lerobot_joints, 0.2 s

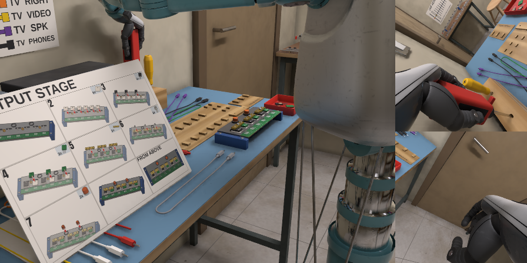R joints 68 77 -75 109 69 -44 17, 482 -355 156, 0 0 -100, 94 35 0, 14, tips 17 27 106, 17 68 107, 6 43 74. L joints 82 58 -68 49 111 -67 -74, 593 480 229, 20 8 -98, -58 81 -5, 34, tips 26 -14 124, 23 -64 127, 5 -61 126. Torso joints 342. Base. Camera -680 738 453, 87 -33 -37, -36 -93 -1
{"right_j1.pos": 67.5, "right_j2.pos": 77.0, "right_j3.pos": -75.1, "right_j4.pos": 109.3, "right_j5.pos": 69.4, "right_j6.pos": -44.3, "right_j7.pos": 17.3, "right_grip.pos": 14, "right_thumb_x.pos": 16.9, "right_thumb_y.pos": 26.8, "right_thumb_z.pos": 106.2, "right_index_x.pos": 17.2, "right_index_y.pos": 67.9, "right_index_z.pos": 107.2, "right_middle_x.pos": 6.1, "right_middle_y.pos": 43.5, "right_middle_z.pos": 74.1, "left_j1.pos": 82.1, "left_j2.pos": 57.7, "left_j3.pos": -68.2, "left_j4.pos": 49.3, "left_j5.pos": 111.3, "left_j6.pos": -67.2, "left_j7.pos": -74.5, "left_grip.pos": 35, "left_thumb_x.pos": 26.1, "left_thumb_y.pos": -13.9, "left_thumb_z.pos": 124.3, "left_index_x.pos": 22.8, "left_index_y.pos": -64.0, "left_index_z.pos": 126.5, "left_middle_x.pos": 4.8, "left_middle_y.pos": -61.0, "left_middle_z.pos": 125.8, "t1.pos": 342.4, "forward.pos": 0.0, "left.pos": 0.0, "turn_left.pos": 0.0}

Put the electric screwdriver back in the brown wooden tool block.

{"right_j1.pos": 67.5, "right_j2.pos": 77.1, "right_j3.pos": -75.1, "right_j4.pos": 109.4, "right_j5.pos": 69.4, "right_j6.pos": -44.3, "right_j7.pos": 17.3, "right_grip.pos": 14, "right_thumb_x.pos": 17.0, "right_thumb_y.pos": 26.6, "right_thumb_z.pos": 106.3, "right_index_x.pos": 16.8, "right_index_y.pos": 68.0, "right_index_z.pos": 107.2, "right_middle_x.pos": 6.3, "right_middle_y.pos": 43.4, "right_middle_z.pos": 73.7, "left_j1.pos": 80.6, "left_j2.pos": 57.7, "left_j3.pos": -67.8, "left_j4.pos": 49.0, "left_j5.pos": 111.9, "left_j6.pos": -66.7, "left_j7.pos": -75.9, "left_grip.pos": 19, "left_thumb_x.pos": 21.9, "left_thumb_y.pos": -60.3, "left_thumb_z.pos": 108.1, "left_index_x.pos": 19.0, "left_index_y.pos": -33.2, "left_index_z.pos": 111.5, "left_middle_x.pos": 4.9, "left_middle_y.pos": -45.5, "left_middle_z.pos": 118.5, "t1.pos": 342.5, "forward.pos": 0.0, "left.pos": 0.0, "turn_left.pos": 0.0}
